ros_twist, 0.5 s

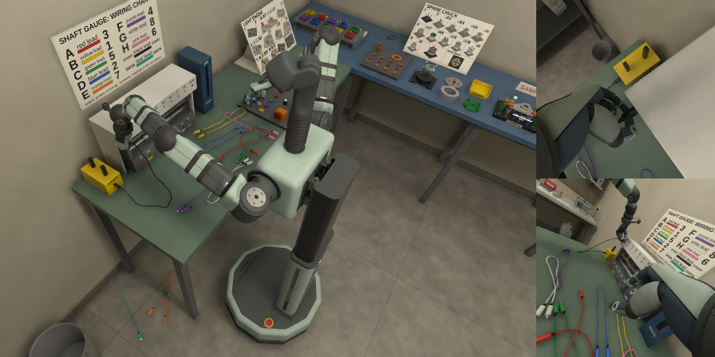R 392 -301 1101, 4 42 -91, 67 66 33, 14, tips 13 21 105, 13 58 105, 6 36 62, -8 34 55. L 673 146 1079, 29 -63 -72, 2 -75 66, 3, tips 13 -28 90, 15 -49 92, 5 -38 53, -8 -36 47. Base. Camera -221 718 2106, 27 -56 -79, -85 -53 8

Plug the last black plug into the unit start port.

right_twist: {linear: {x: 0.000, y: 0.000, z: 0.000}, angular: {x: 0.00, y: 0.00, z: 0.00}}
right_gripper: {position: 0.014}
right_thumb: {thumb_x: 0.000, thumb_y: 0.000, thumb_z: 0.000}
right_index: {index_x: 0.000, index_y: 0.000, index_z: 0.000}
right_middle: {middle_x: 0.000, middle_y: 0.000, middle_z: 0.000}
right_ring: {ring_x: 0.000, ring_y: 0.000, ring_z: 0.000}
left_twist: {linear: {x: 0.000, y: 0.001, z: 0.000}, angular: {x: 0.00, y: 0.00, z: 0.00}}
left_gripper: {position: 0.013}
left_thumb: {thumb_x: 0.002, thumb_y: 0.017, thumb_z: 0.001}
left_index: {index_x: -0.002, index_y: -0.020, index_z: -0.001}
left_middle: {middle_x: 0.000, middle_y: 0.001, middle_z: 0.004}
left_ring: {ring_x: 0.000, ring_y: 0.000, ring_z: 0.003}
cmd_vel: {linear: {x: 0.000, y: 0.000}, angular: {z: 0.000}}
